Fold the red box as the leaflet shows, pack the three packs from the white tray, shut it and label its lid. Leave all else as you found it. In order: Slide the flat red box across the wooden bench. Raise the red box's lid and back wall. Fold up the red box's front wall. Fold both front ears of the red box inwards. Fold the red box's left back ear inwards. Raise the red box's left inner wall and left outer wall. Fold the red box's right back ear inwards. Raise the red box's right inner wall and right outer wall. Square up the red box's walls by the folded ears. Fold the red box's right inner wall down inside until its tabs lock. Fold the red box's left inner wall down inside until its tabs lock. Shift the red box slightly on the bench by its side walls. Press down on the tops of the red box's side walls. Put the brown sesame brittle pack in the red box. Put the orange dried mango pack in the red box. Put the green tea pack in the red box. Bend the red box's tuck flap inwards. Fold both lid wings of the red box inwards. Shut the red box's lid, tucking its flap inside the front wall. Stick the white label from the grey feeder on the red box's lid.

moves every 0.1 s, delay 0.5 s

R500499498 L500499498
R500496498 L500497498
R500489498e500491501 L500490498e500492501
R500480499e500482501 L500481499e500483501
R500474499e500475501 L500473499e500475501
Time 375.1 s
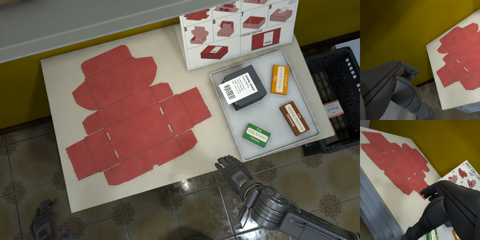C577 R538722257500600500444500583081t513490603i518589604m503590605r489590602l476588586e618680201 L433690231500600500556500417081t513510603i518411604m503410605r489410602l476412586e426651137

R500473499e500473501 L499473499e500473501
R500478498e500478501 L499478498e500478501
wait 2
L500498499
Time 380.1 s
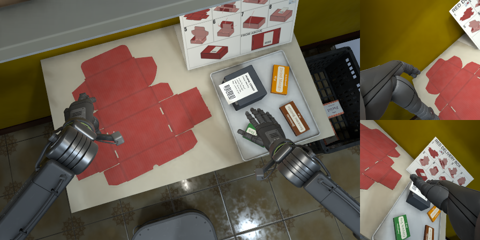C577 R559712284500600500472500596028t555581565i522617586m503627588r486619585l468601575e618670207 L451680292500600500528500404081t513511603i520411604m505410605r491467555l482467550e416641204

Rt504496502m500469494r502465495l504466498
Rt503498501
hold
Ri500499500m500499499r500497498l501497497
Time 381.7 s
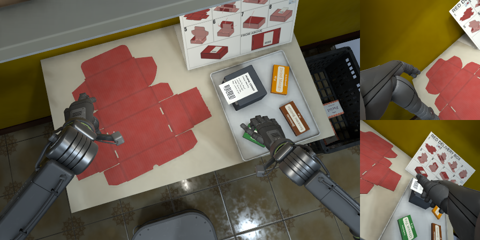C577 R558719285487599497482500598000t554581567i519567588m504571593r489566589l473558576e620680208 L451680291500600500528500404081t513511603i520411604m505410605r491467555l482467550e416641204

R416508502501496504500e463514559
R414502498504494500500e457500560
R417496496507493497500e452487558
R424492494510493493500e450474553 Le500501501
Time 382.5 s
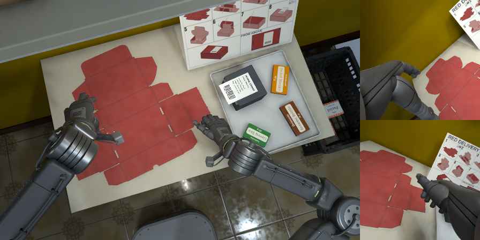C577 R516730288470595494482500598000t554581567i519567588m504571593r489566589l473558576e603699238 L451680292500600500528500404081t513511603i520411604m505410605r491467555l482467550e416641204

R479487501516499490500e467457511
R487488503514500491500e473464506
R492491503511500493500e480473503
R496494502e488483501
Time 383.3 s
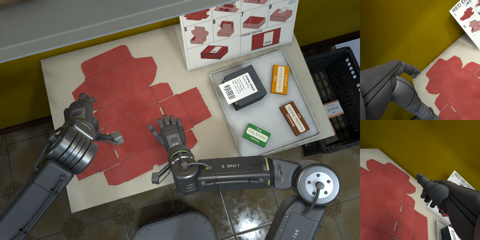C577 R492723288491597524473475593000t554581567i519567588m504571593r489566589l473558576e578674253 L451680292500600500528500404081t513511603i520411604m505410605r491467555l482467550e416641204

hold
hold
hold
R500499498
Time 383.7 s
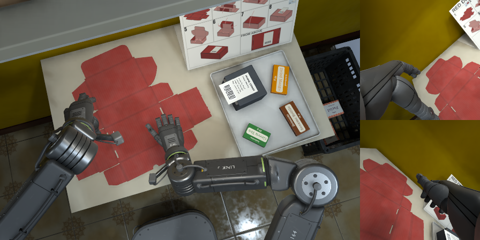C577 R492722289492596526473473592000t554581567i519567588m504571593r489566589l473558576e577671253 L451680292500600500528500404081t513511603i520411604m505410605r491467555l482467550e416641204

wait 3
R505507514498499499500 L490514496499499500500t500497501i500505501m500503500
R512516530495497498500 L479530493498498499500t500495501m500505500
R518524545493495497500 L469546491498496499500m500505500
R521529553492494497500e507514500 L464553490497496499500t500495501i500503500e472515495
R523530556491493497500 L463556489497495499500t500499500i500501500e473516495
R524531558491494497500 L462557488497495499500m500501500e474518496
R525531558491494497500 L462558488497495498500i500499500e470526497
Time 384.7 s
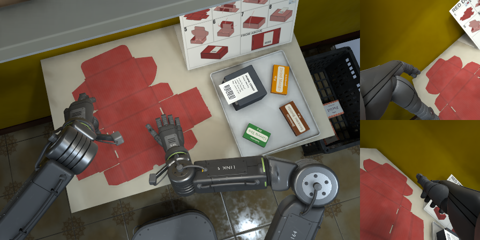C577 R493723291492597525472474592000t554581567i519567588m504571593r489566589l473558576e578673253 L449682291500600499529500404081t513509604i520414605m505412605r491467555l482467550e414642204

R524533558492494497500 L462557488497495498500e469532498
R521537554493494497500 L461558488496496499500e468538499
R517542548494495497500 L461558488497496499500e469540498
R511544536496496498500 L462558488497495499500e473539497
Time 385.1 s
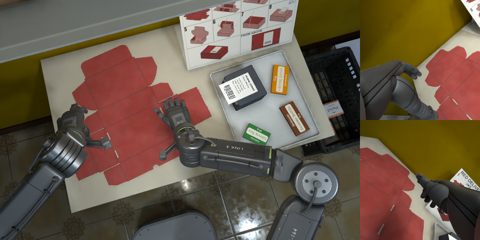C577 R499733307495599514465485592000t554581567i519567588m504571593r489566589l473558576e580677254 L438699288501600497533496406076t513505605i520417605m505416605r491467555l482467550e405647202

R506542523 L463558489497495499500e474542496
R502530511 L466559490497496499500
R501516504 L471560493498497499500
L479556497e490538504
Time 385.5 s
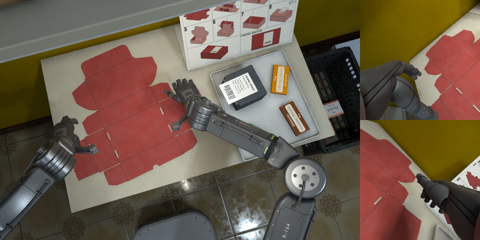C577 R507744325499600503458496591000t554581567i519567588m504571593r489566589l473558576e573683257 L426718285503600493538492408076t513505604i520417605m505416605r491467555l482467550e394658201

L487549500499498500500e495536507
L493533501e498525506
hold
hold
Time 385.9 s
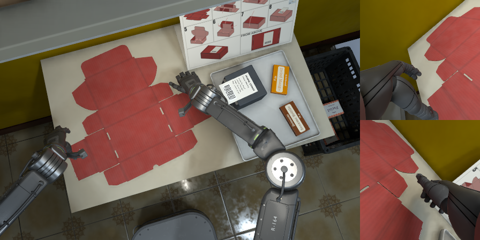C577 R509756333500600500456500590000t554581567i519567588m504571593r489566589l473558576e569689260 L415735282505599490542489410076t513505604i520417605m505416605r491467555l482467550e388668200

hold
hold
hold
hold
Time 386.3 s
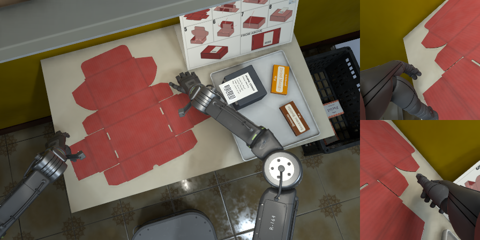C577 R509757334500600501456499590000t554581567i519567588m504571593r489566589l473558576e568690260 L409752282506599489544487411076t513505604i520417605m505416605r491467555l482467550e385679201

hold
hold
L501498498
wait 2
L500499499
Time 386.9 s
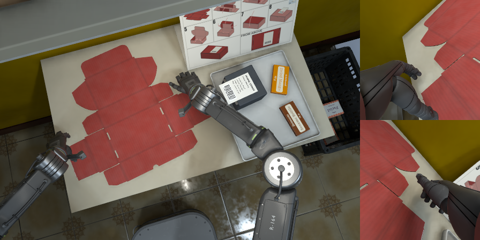C577 R509757333500600501456499590000t554581567i519567588m504571593r489566589l473558576e568690260 L409753282506599489544487411076t513505604i520417605m505416605r491467555l482467550e385680201

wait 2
R500505499 L500506499
R500511499 L501511499
R500517499 L501516499
R501518499 L501518499
R501518499 L501518499
R501515499 L501516499
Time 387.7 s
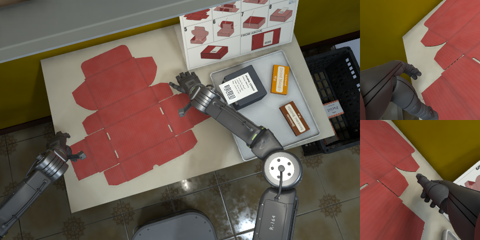C577 R509757333500600501456499590000t554581567i519567588m504571593r489566589l473558576e568690260 L409753281506599489544487411076t513505604i520417605m505416605r491467555l482467550e385680201

R500513498 L501514498
R501511497 L501511497
R503507493 L503507493
R505504488 L505503489
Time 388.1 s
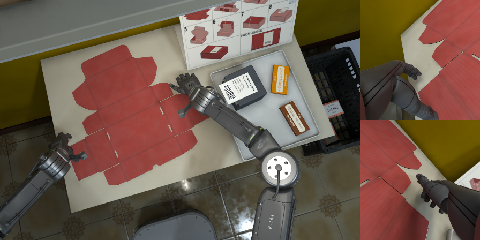C577 R509763334500600501456499590000t554581567i519567588m504571593r489566589l473558576e567693260 L410758281506599489544487411076t513505604i520417605m505416605r491467555l482467550e386682202

R507501482500501500500 L506502485500501500500
R509500477500502500500 L506501482500502500500e495498493
R510500472 L506501480500503500500m500503501e494497491
R512500467499503500500e524493491 L506501478499503499500e494497491
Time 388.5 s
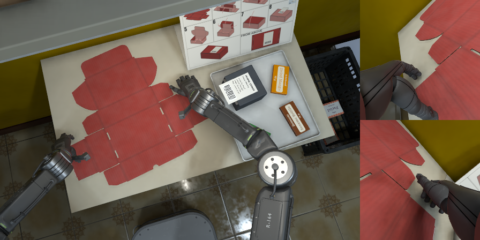C577 R509767333500600501456499590000t554581567i519567588m504571593r489566589l473558576e566695260 L410762281505599489544487411076t513505604i520417605m505416605r491467555l482467550e386684203

R513500463499504500500e525494490 L507501475499503499500m500504501
R514500460499504500500m500499501 L508501473499504499500e489504484
R514500457499504500500 L508501471499504500500m500504501e487509481
R515500455499504500500 L509501470499504500500m500504501
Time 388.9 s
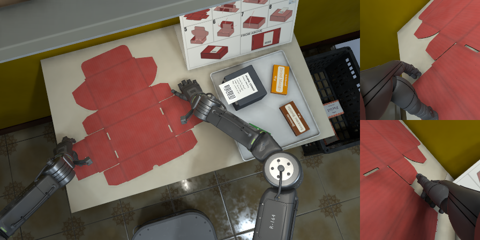C577 R511768328500600501457499590000t554581567i519567588m504571593r489566589l473558576e573694258 L411763277505599490543489411077t513505604i520416605m505414605r491467555l482467550e384684200

R515500454499504500500m500498501 L509501469499504500500
R515501454499504500500 L509501469499505499500
R515501455499504500500 L509501470499505499500
R514501456499504499500m500499500e522501484 L509501471499504499500m499503500
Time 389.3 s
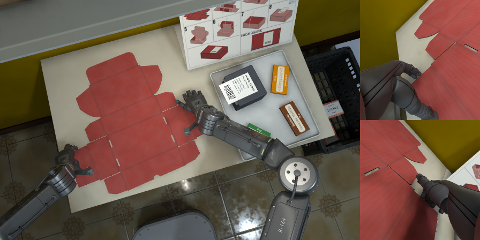C577 R515768318500600501460499592000t554581567i519567588m504571593r489566589l473558576e580692255 L413763271505599490540489409077t513505604i520416605m506415605r491467555l482467550e382684197

R514501459499504499500 L508501473498504499500
R513501461499504500500 L508501474498504500500
R511501465499504500500 L507501476
R510500468 L507501478499503500500
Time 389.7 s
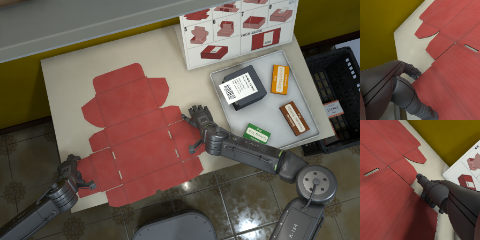C577 R520767302500600502465498593000t554581567i519567588m504571594r489566589l473558576e592693248 L417763260504599490535489407077t513505604i520416605m506416606r491467555l482467550e377686189

R508500473499502500500 L506501482
R507500479499502500500 L504501485499502499500
R504500486 Lm501502500
hold
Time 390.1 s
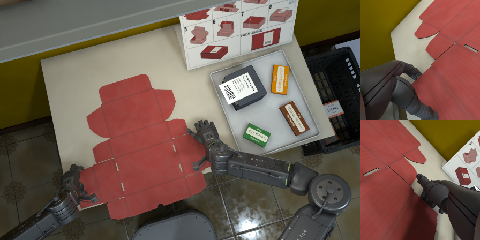C577 R525768289500600502469498595000t554581567i519567588m504570593r489566589l473558576e599694243 L419763252503599489531489406076t513505604i520416605m505417605r491467555l482467550e375687184

Lm501502501
hold
Rm500500501
Lm501501501
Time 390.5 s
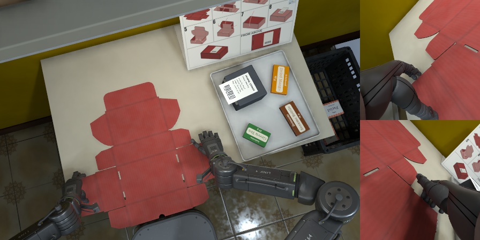C577 R527768281499600501471499596000t554581567i519567588m504570593r489566589l473558576e602695239 L421763247503599489529489405076t513505604i520416605m505417605r491467555l482467550e374687182

R498492502 L500498499
R495477507m500501500 L500493500
R487461513m500500499e492482507 L501491498500503500500
R477451517502499500500e487479513 L502492494502508500500m500500499
R465454519505498501500e477479521 L503496489504513500500m499499499
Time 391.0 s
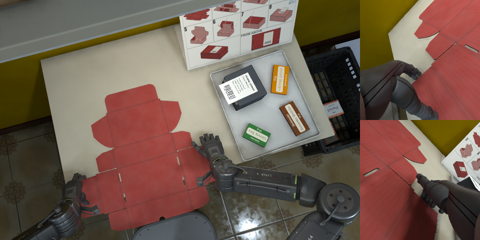C577 R528767280500600501472499596000t554581567i519567588m504570593r489566589l473558576e603695239 L421763246503599489528488405076t513505604i520416605m505417605r491467555l482467550e374687181

R453464520507496503500e467484527 L504500485505516500500e493511477
R444474521509495504500 L504501484505517500500e494510477
R439482520511495505500 L504500485505516500500m500499500
R437487520512495505500 L503498487505515500500
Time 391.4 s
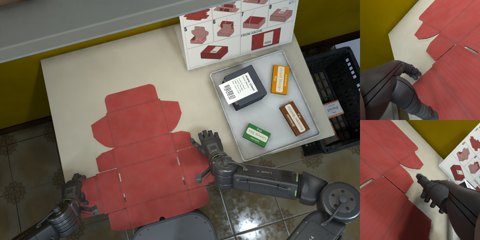C577 R524758284500600501472499596000t554581567i519567588m504570593r489566589l473558576e601691241 L421761246503599489525488404076t513505604i520416605m506418606r491467555l482467550e373687180

R436490519512495505500 L504498487504515500500
R436490519512494505500 L504501488504514500500e496507481
R436490519512494505500 L504506489504514500500e497510483
R436490519512494506500e449505517 L502510491503510500500e497511489
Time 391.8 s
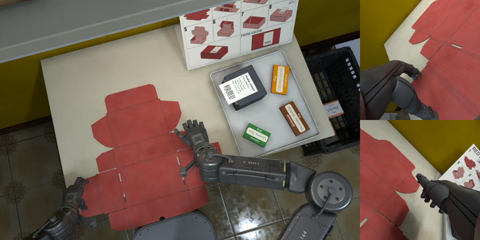C577 R507748291496599510468490594000t554581567i519567588m504570593r489566589l473558576e589686250 L422761241501600494508494400076t513505604i520416605m505417605r491467555l482467550e371689172

R436490519512494506500e448506514 L501511494
R436490519512494506500e448506511 L501509497501503500500
R436490520512494506500 L501506499
R438492523512495505500 L501505499501501500500
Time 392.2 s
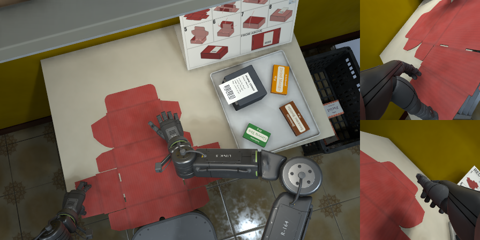C577 R487745298490597521463477590000t554581567i519567588m504570593r489566589l473558576e573687258 L424761238500600499491499400076t513505604i520416605m505416605r491467555l482467550e370691166

R440494527511495505500 L501505498503500501500
R447499536510496504500e448515499 L501504498506500502500m501500501e501504499
R457504545507497504500e450515496 L501503497510500503500e500508492
R467510554 L501502496512500503500
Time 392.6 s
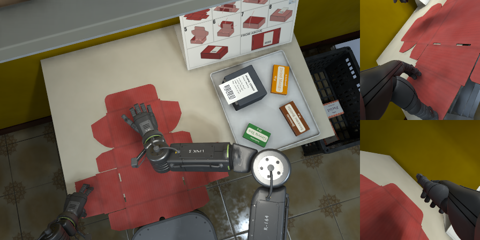C577 R465741304483593532459463583000t554581567i519567588m504570593r489566589l473558576e556689262 L424764237500600501486501401076t513505604i520416605m505416605r491467555l482467550e370693164

R476513559503499502500 L501502496513500503500t500498501
R484519550 L501503496513500503500
R493526531 L501503497512500503500
R499534513 L500504497510500502500t500498500m501500501
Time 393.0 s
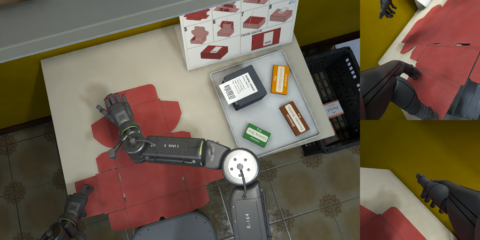C577 R447740315478589540457454577000t554581567i519567588m504570593r489566589l473558576e538693262 L424764237498600506485506401077t513506604i520416605m505417605r491467555l482467550e370694163

R502539503
R503535495
R505525487e505512501 Lm501500500
R506512483e513503505
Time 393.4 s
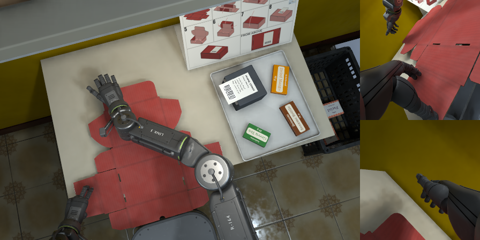C577 R439746331476588541456452576000t554581567i519567588m504570593r489566589l473558576e524700259 L424763236494598519485518403077t513505605i520416605m505416605r491467555l482467550e370697159

R506502484
R505495487
R503490490 Lm501501500
R502489493
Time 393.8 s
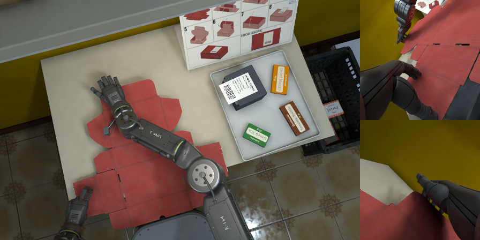C577 R440757331476587542457451576000t554581567i519567588m504570593r489566589l473558576e522707257 L424763236493597524485523404077t513505604i520416605m505416606r491467555l482467550e370697158

R501492495 Lt501497501
Rl501498500
Lt501496501m500500501
hold
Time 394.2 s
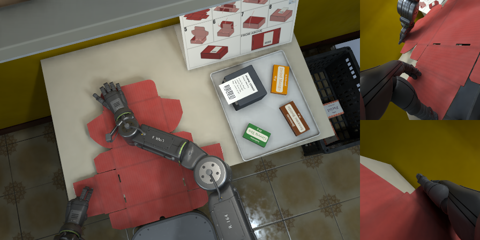C577 R442756326476587543457451576000t554581567i519567588m504570593r489566589l473559576e527706259 L424763236493597524484523404077t512506604i520416605m506416605r491467555l482467550e370698157

Rl501498500
R499499498 Lt501495501
R500494496l501498500 Lm499500501
R501488493 Lt502495501
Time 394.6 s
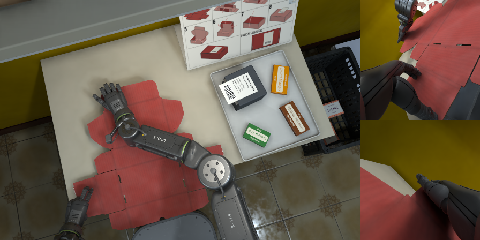C577 R442754325475587542457451576000t554581567i519567588m504570593r489566589l473559577e529705259 L424763236493597524484523404077t512506604i520416605m506417605r491467555l482467550e370698157

R502481490500500499500l500498500 L499505501498499499500
R503476488498500498500l500497499 L499506502495499498500m499500500
R503471487497500498500e510476504 L498506503492499497500t503494501
R504467484496500497500e510471504 L498506503489499497500t503494502
R505460477494500496500e512464503 L498506503488499496500t504494502e500497510
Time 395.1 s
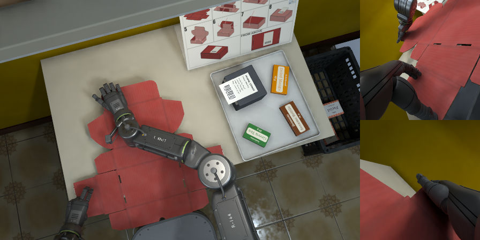C577 R442753325475587542457451576000t554581567i519567588m504570593r489566589l474558577e529704260 L424763236493597524484523404077t512506604i520416605m506416606r491467555l482467550e370698157

R507452470492500495500l501499500e515458502 L498506503487499496500t504493502m498500501e500492516
R510447463491500495500e517455500 L499506502488499497500
R512445457490500494500e519453497 L499506502490499497500
R514447452489500494500l500501500 L499506501493499498500t504494501
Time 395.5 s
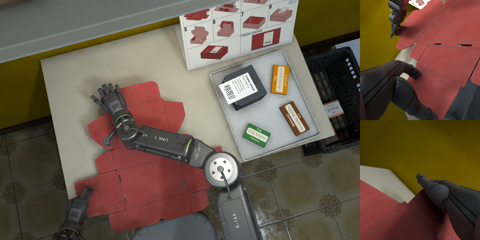C577 R443744321477589540456454577000t554581567i519567588m504570593r489566589l473557576e533697261 L424763236495599517485516402077t511506604i520416605m506416605r491467555l482467550e370697159

R515450447489500493500 Lm498500501
R516454444489500493500
R517459441489500493500e514465491 Lm497500501
R518465438488499493500e512460487 Lt503495501
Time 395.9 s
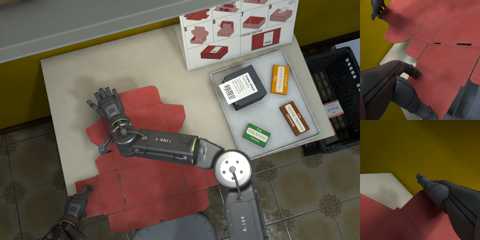C577 R445731312481592533454462580000t554581567i519567588m504570593r489566589l474556576e537687262 L424764236499600505485505401077t512505605i520416605m506416605r491467555l482467550e370695162

R518470435488499493500e509451481
R519476433488500493500l500500499e507444474
R519481432488500492500e505445471 Lt503496501
R519487431488500492500e503449470 Lm498500502
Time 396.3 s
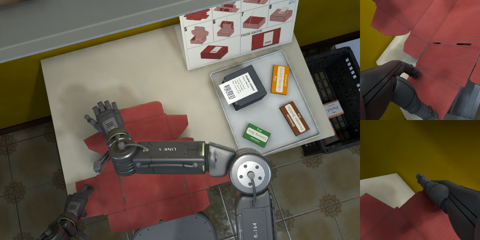C577 R451714292488597521452476584000t554581567i519567588m504570593r489566589l474557577e544671260 L424764237500600501485501401075t513504605i520416605m506416605r491467555l482467550e370693164

R519493431488500492500e502459472
R519500430488500493500l500500501e500463472
R520507431488500493500e498472476
R519513432487500493500e495480483 Lt502497500
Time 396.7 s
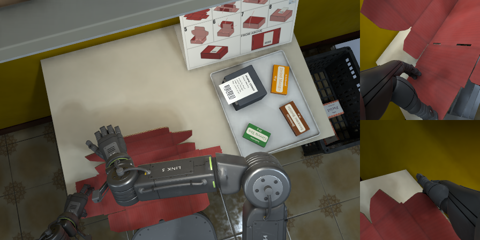C577 R457706271495599509450490586000t554581567i519568588m504570593r489566589l474557576e547655253 L424764237500600501485501401075t513504605i520416605m505416605r491467555l482467550e370694164

R519520433487500493500e491489490 Lt502498500
R518527436487500493500i500499500e486495495
R517533439488500493500e480499498
R515537444488500493500i500498500e475503500
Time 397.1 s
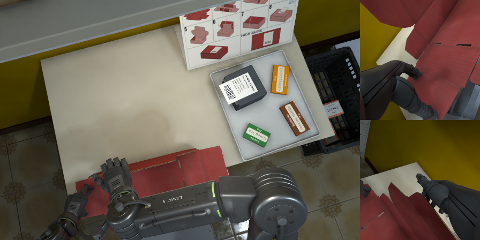C577 R463704251501600498450502587000t554581567i519568588m504570593r489566589l474557576e548644246 L424764237500600502485502401075t513504605i520416605m505416605r491467555l482467550e370693164

R513539450488500493500e472506502 Lt501499501
R511535460490500495500 Lm497500501
R508529470492500496500
R505519482i500501500
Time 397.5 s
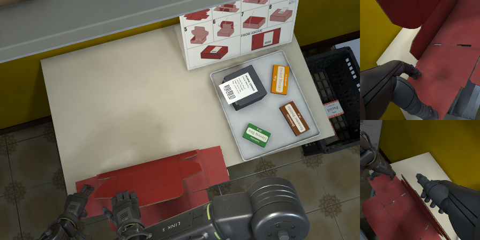C577 R470711229509599485451517585000t554581567i519568588m504570593r489566589l474557577e546639241 L424764237500600502485502401075t514504604i520416605m505416606r491467555l482467550e370693164

R502509492 Lt501500500m498500500
R499495505501500500500m500500501 Lt500500499
R496484516503500502500 Lm498499500
R493472530506500504500 Lt500500499
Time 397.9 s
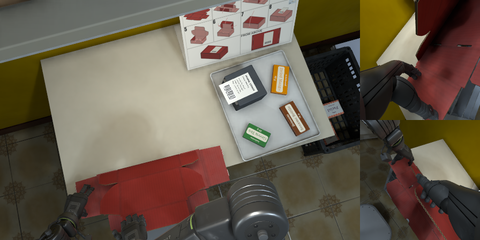C577 R474723213515595474452530583000t554581567i519566588m504571593r489566589l474557577e537640241 L424764237500600502485502401075t514504605i520416605m505417606r491467555l482467550e370693164

R490464540509500505500
R487461549511500506500
R486462554511500506500e523496498
R485468559511500506500e518499500 Lt499500501m498500502
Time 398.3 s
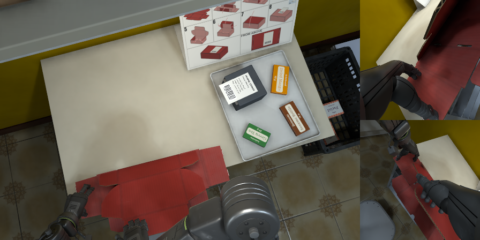C577 R474724212516595473453532582000t554581567i519567588m504570593r489566589l474557577e535641241 L424764237500600501485501401075t514504604i520416605m505417605r491467555l482467550e370693164

R484473562512501506500
R483479564512501507500
R482484566512500507500m500500499 Lt499501500m498499501
R482490567512500507500e500511510 Lm498499501
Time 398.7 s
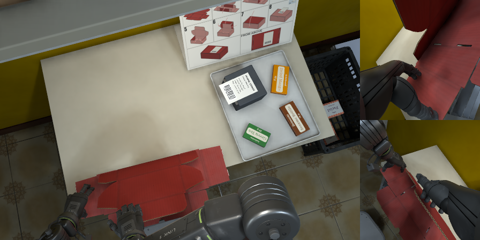C577 R470713227510598482451520585000t554581567i519567588m504571594r489566589l474557577e544640241 L424764237500600501485501401076t513504604i520416605m505416605r491467555l482467550e370693164

R482495568512500506500e497514512
R482500568512500506500e494519515
R482503568512500506500 Lt499501499
R482504568512500506500
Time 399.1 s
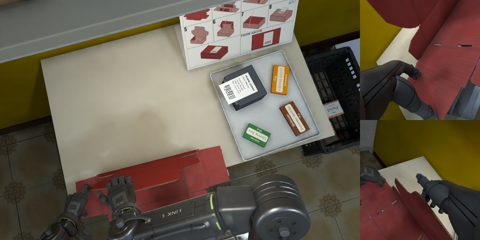C577 R465705245504600493451508587000t554581567i519567588m504571594r489566589l474557577e547640242 L424764237500600502485502401075t513504605i520416605m505417605r491467555l482467550e370693164

R482502567511500506500 L499504499
R483494563510500506500e486516510 L499499499
R485486556508500505500e486511506 L499491499
R490485538 L499479500
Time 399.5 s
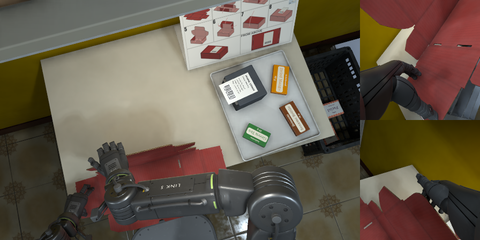C577 R458704270497600506450493586000t554581567i519568588m504571593r489566589l474557577e546647248 L424764237500600502485502401076t513505605i520416605m505417605r491467555l482467550e370693164

R495490520 L500470499m501500500
L502474499t501500500
R501498501 Lm502501499
hold
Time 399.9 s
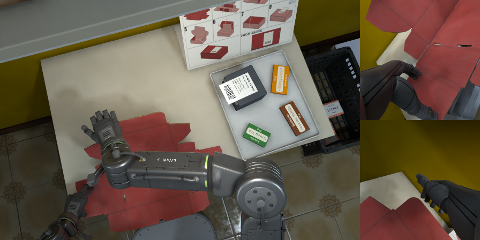C577 R452703291491598516451482585000t554581567i519568588m504571593r489566589l474557577e542652251 L424763237500600501486501401077t512505604i520416605m504416606r491467555l482467550e370693163

hold
hold
L501499499
hold
